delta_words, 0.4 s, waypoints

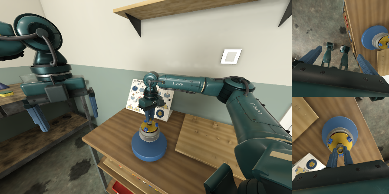R 20 316 416, -2 100 0, -79 -2 -62, 18. L -214 178 231, 0 100 0, 87 0 50, 110. Base. Head -30 25. Camera 511, 0 42 91, 100 0 0

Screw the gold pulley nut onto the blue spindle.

R down 7 tipaway 0 close 9 L right 0 B500500500 E500500
